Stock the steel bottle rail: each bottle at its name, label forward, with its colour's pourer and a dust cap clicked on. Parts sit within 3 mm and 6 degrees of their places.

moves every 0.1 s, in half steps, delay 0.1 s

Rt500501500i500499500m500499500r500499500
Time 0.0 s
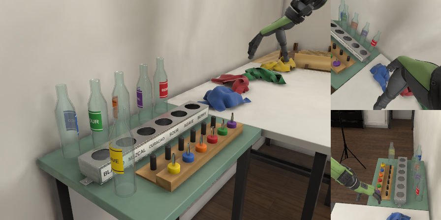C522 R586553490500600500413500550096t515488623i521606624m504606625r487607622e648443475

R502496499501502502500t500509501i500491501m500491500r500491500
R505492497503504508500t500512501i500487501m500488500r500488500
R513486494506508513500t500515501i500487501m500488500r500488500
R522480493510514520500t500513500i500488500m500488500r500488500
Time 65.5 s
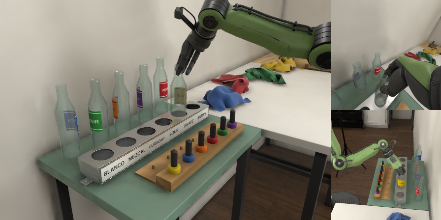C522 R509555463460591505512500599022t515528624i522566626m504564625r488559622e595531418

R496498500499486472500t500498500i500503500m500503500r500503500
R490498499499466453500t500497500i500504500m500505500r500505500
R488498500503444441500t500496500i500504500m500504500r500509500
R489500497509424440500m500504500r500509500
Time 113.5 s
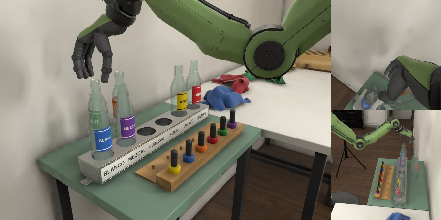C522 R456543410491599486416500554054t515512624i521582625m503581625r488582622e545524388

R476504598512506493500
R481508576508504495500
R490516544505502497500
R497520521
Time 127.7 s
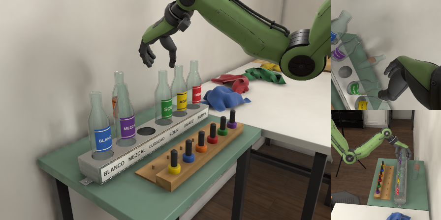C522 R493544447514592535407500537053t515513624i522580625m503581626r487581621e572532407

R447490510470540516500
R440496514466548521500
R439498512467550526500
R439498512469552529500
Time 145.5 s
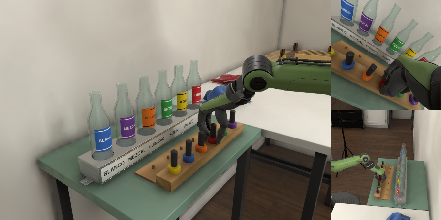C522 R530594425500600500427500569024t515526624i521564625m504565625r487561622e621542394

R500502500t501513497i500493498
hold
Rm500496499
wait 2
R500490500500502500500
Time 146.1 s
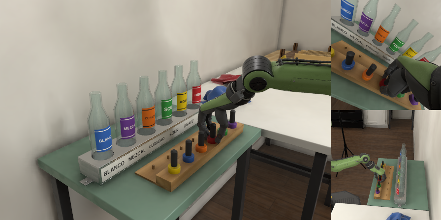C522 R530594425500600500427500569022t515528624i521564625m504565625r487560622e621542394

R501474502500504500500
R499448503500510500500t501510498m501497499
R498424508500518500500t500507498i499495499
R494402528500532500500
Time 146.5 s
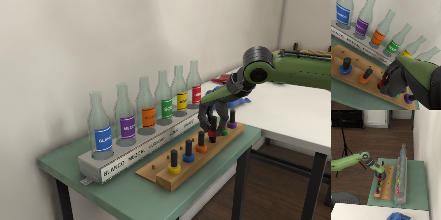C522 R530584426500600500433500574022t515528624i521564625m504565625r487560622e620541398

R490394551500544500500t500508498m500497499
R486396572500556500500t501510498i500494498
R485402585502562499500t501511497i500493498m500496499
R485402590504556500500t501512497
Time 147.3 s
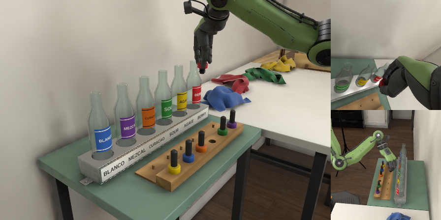C522 R524543458500600505494495600022t515528624i521564625m504565625r487560622e593527422

R487466603500528500500i499495499m500497499
R491490586496528500500
R494502565491526501500t501510498i499494499
R497516537494518502500t501511498i500493498m500496499
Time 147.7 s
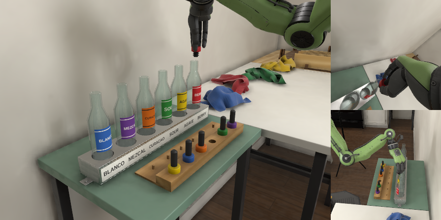C522 R521539477501600501515499599022t515528624i521564626m504565625r487560622e582519428

R500520514498508501500t501512497m500496498
R502514503t500509498
R503506501t500507498i500495498m501497499
hold
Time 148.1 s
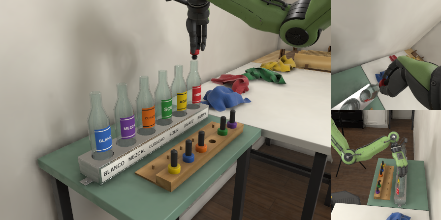C522 R521542479500600500519500598022t515527624i521563625m504565625r487560622e582519428

hold
R499498498500500500500
hold
hold
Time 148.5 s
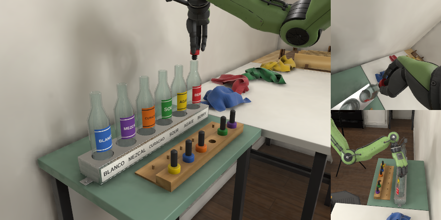C522 R521542479500600500519500598022t515527624i521564625m504565625r487560622e582519428

R500500500
hold
R498502501
R498504501
R498512501500498500500
R500518500
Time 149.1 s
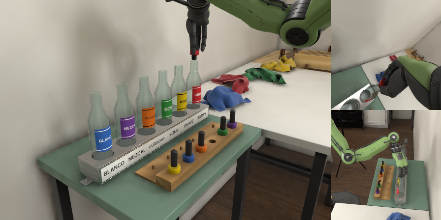C522 R521543479500600500518500598022t515527624i521563625m504565625r487560622e582520428

R500518500500498500500
R500516500500498500500
R500514500500498500500
R500512500500498500500
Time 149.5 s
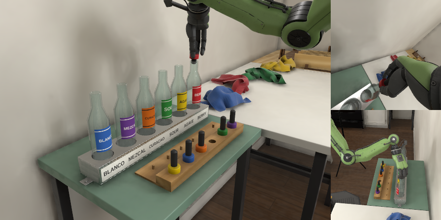C522 R521547479500600500517500599022t515527624i521563625m504565625r487560622e583521427

R499506498
hold
hold
hold
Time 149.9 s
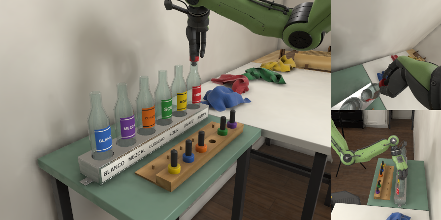C522 R521548479500600500516500599022t515527624i521563625m504565625r487560622e583521427

R500500500t501504499i500498499m500498499
R500498500t500501500i500500501m500499500
Rt500499500i500501500m500502500r500502500
R500494500t500497500i500503500m500503500r500503500
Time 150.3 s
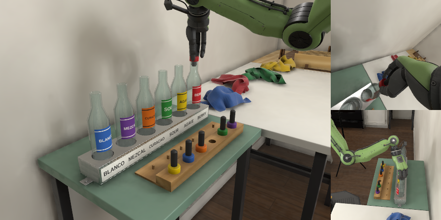C522 R521548479500600500516500599024t515526624i522564626m504565625r487560622e583521427

R500488500503496501500t500496500i500504500m500504500r500505500
R501476497506490498500t500493500i500509500m500508500r500510500
R501456497511486498500t500486500i500516500m500516500r500516500
R501436497512484500500t500485500i500516500m500516500r500520500
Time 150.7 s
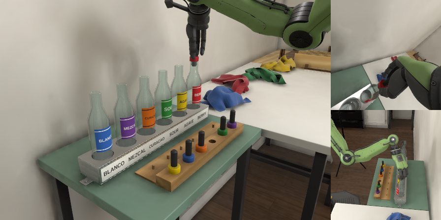C522 R521544479500600503511497599037t515520624i522572625m504573625r487568622e585520428

R505432492513486499500t500490500r500515500
R509444485513488499500i499505500
R523472469512492500500
R539504454509496499500
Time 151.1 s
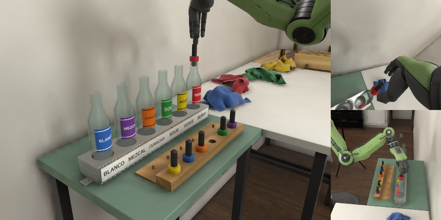C522 R522531477500599513501487599063t515508624i521586626m504586625r487586622e589519430

R555534437506502498500
R564560429
R562584430498498501500
R557602436496494500500
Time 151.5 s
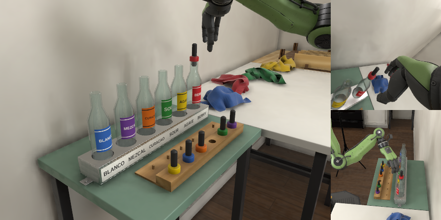C522 R535540464500599517501483599064t515507624i521586626m504586625r487586622e607523427

R553610441488498500500
R547610447483502499500
R537604458483500499500
R526592470486496500500
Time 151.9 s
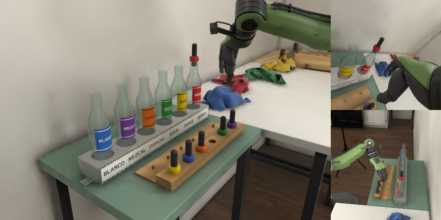C522 R546563452500600508500492600064t515507624i521586626m504586625r487586622e621527419

R514572482488504500500
R506550491488512500500
R501534497493504500500
R499524498498492501500
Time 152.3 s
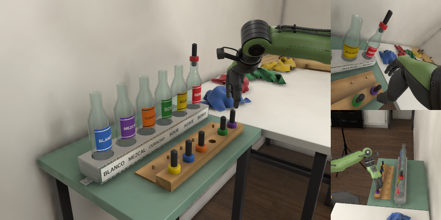C522 R549577449500600500504500600064t515507624i521586626m504586625r487586622e622531414

R502512499500490500500
hold
R500500500
hold
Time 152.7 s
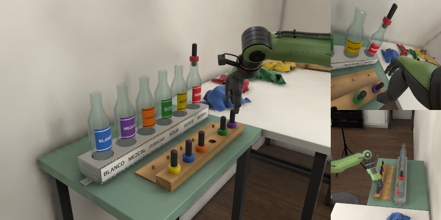C522 R549579449500600500498500600064t515507624i521586626m504586625r487586622e624531414

hold
hold
hold
R500516500500488500500t500510500i500492500m500492500r500492500
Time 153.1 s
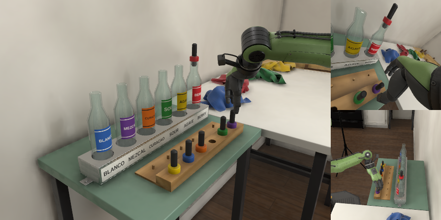C522 R549579449500600500498500600064t515507624i521586626m504586625r487586622e624531414

R497534499500474500500t500513500i500489500m500488500r500488500
R499548498500466500500t500512500i500489500m500488500r500488500
R502554499500464500500t500510500i500488500m500488500r500487500
R500552500500468500500t500509500i500487500m500488500r500488500
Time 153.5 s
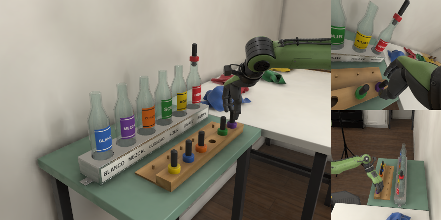C522 R549588449500600500476500597036t515521624i521572626m504572625r487572622e628530412

R500542500501474502500t500509500i500494500m500495500r500494500
R499522498501486502500t500503500i500495500m500495500r500496499
R502508499t500500499m500499500r500495500
Rt500504499i500495499m500497499r500494500
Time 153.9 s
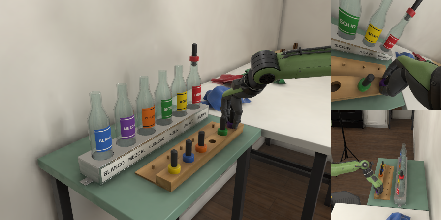C522 R549594449500600500465500594024t515526625i521565626m504565626r487563622e630531411

Rt501511497i500494498m500497498
Rt501513497i500493498m500496499
hold
Rt501513497i500493498m500495499r500499500
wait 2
R498488501500508500500
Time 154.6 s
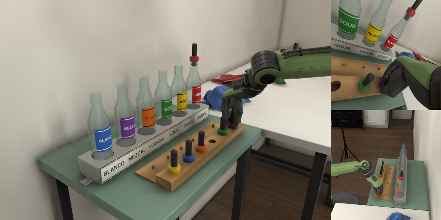C522 R549594449500600500465500594022t515527624i521563625m504564625r487558622e630531411

R498470501500516500500
R494442499500530500500t501510497i499494498m500496498
R487420494500538500500t501508498i499495498
R459412483500522500500t501509498
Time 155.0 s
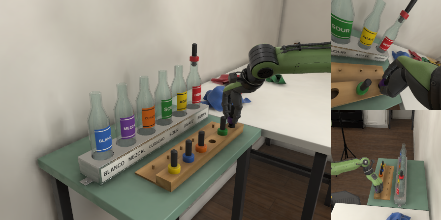C522 R548586449500600500480500598022t515527624i521563625m504565625r487558622e626530413

R434414473500496500500t501511498i500494499
R408420463499470498500t500509498m500497499
R394426456499454498500i500495499
R387428453500450500500
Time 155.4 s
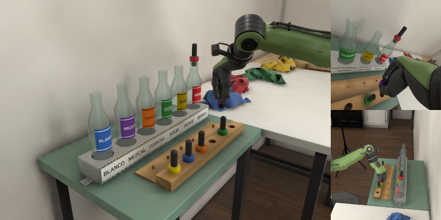C522 R533568442500600500473500596022t515527624i521564626m504565625r487558622e610536411

R386430454500452500500
R386430454500454500500
R385430452500454500500
R386430451500456500500
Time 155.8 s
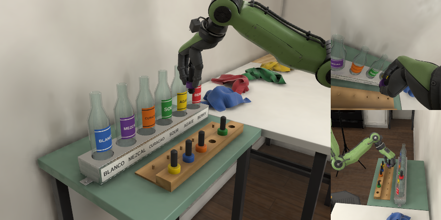C522 R509553432501600500441500581022t515527624i521564626m504565625r487558622e585539403

R386432451500458500500
R385446452501458502500
R385464452501460502500
R402484458500466500500t501510498i499494498m501496499
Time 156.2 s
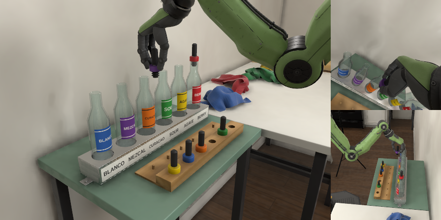C522 R485540422500600500419500559022t515527624i521564626m504565625r487558622e561533395

R425500467500476500500t501511498i499493498
R455516481499486503500t501512497i499492498m501495499
R480522491499494503500
R495516496t501510497i500493498m500496498
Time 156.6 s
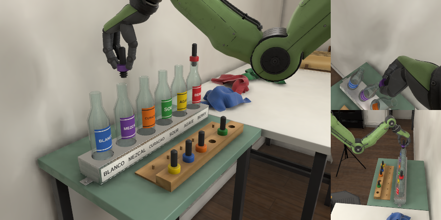C522 R471541416500600500411500545022t515527624i521563626m504565626r487558622e554530390

Rt500508498i500495498m500496498
hold
Rm500497499
Rt501509498
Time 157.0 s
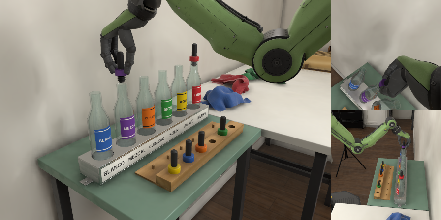C522 R471542416500600500411500545022t515527624i521563625m504564625r487558622e554530390

hold
hold
hold
R500512500
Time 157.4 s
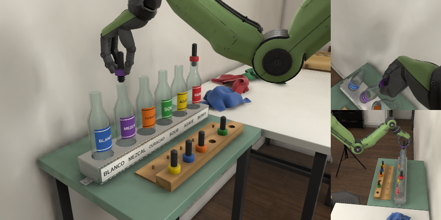C522 R471542416500600500411500545022t515527624i521563625m504565625r487558622e554530390

R501522502
R501524502
R500518500500498500500
R499514498
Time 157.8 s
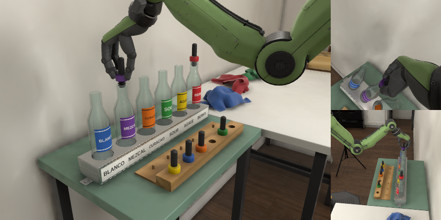C522 R471547416500600500411500545022t515527624i521563625m504565625r487558622e556532389

R499510498
R500506500500500500500
hold
hold
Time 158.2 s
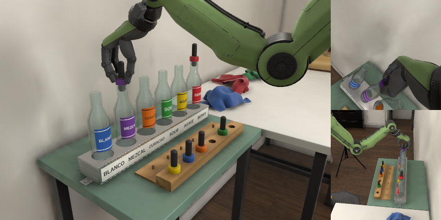C522 R471548416500600500410500545022t515527624i521563625m504565625r487558622e556532389

hold
Rt500504499i500497499m500498499
R500498500t499500500i500499500m500499500
R500496500t500499500i500502500m500502500r500502500
R500494500t500498500i500503500m500503500r500503500
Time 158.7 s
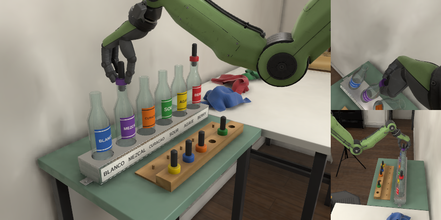C522 R471548416500600500410500545024t515525624i521564625m504565625r487558622e556532389

R500484500t500497500i500504500m500504500r500505500
R500468500t500493500i500508500m500508500r500512500
R500444500t500486500i500516500m500515500r500518500
R502426499t500485500i500517500m500516500r500522500
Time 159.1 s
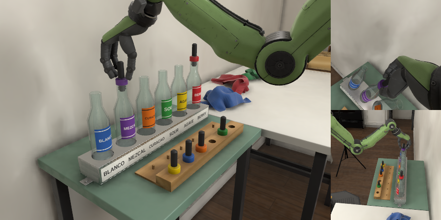C522 R471543416500600500411500545037t515520624i521571625m504572625r487568622e554530390

R511432491
R523454481
R544482461500494500500
R565510442500490500500
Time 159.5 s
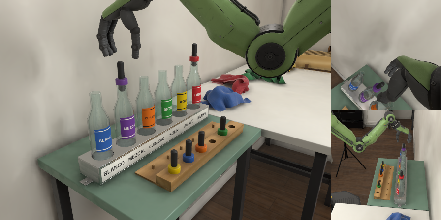C522 R474531414500600500410500544064t515507624i521586625m504586625r487586622e552529390

R583542429499484498500
R588566426499482498500
R577594435499484498500
R561614447499486498500
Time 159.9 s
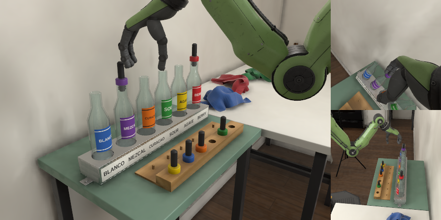C522 R491541399500600500406500534064t515507624i521586625m504586625r487587622e570542378

R547624458499488498500
R538624467500492500500
R527610476500494500500
R516590485
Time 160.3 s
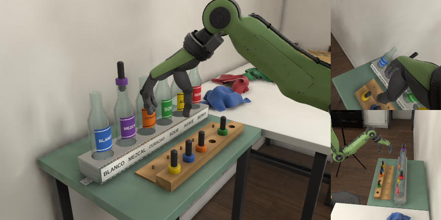C522 R501567391500600500404500527064t515507624i521586625m504586625r487587622e590548368

R506564494
R501544497
R499522498
hold
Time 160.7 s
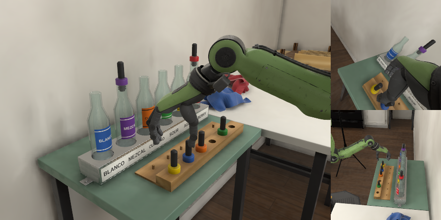C522 R502579390501600500403501526064t515507624i521586625m504586625r487587622e594549367

hold
hold
hold
R500516500t500509500i500491500m500492500r500492500
R499534498t500513500i500488500m500488500r500488500
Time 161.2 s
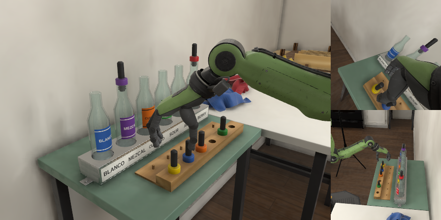C522 R502579390500600500403500526064t515507624i521586625m504586625r487586622e594549367

R501550497t500513500i500488500m500488500r500488500
R499554498t500511500i500488500m500488500r500488500
R500550500t500510500i500488500m500488500r500487500
R500542500t500510500i500495500m500494500r500494500
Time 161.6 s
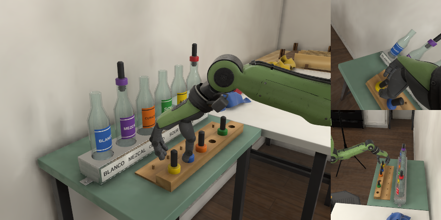C522 R502590390500600500403500526031t515523625i521569626m504569626r487570622e596549366

R502524499t500504500i500495500m500495500r500495500
Rt500501499i500498499m500499499r500495500
Rt501506498i500494499m500497499r500494500
Rt501510497i500494498m500497498
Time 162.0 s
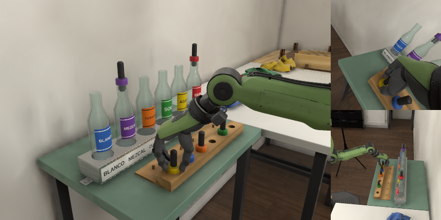C522 R502594390500600500403500526024t515526625i521564625m504565625r487562622e596549366

R500502500t501511497m500497499
Rt501512497i499493498m500496499
Rt501513497
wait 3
R500490500
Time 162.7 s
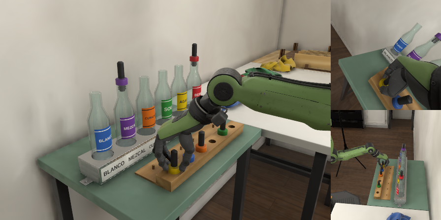C522 R502594390500600500403500526022t515527624i521564625m504564625r487559622e596549366

R498474501
R499448503t501510498
R501426509500504500500t501508498i500494498
R503414531500512500500
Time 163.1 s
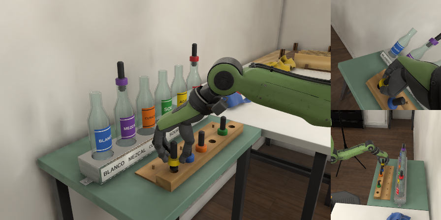C522 R502584390500600500404500527022t515527624i521564625m504564625r487559622e596549367

R505412556500520500500i500494499m501497499
R505416582500532500500
R508422599500542500500
R509424608500546500500
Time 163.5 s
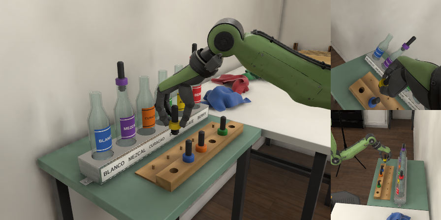C522 R504566406500600500412500547022t515527624i521564626m504564625r487559622e591547382

R509424608500550500500
R509424608500552500500t501510498i499494498m500496499
R510426610502552499500t501512498i499493498
R511426611502554499500t501510498i499494498
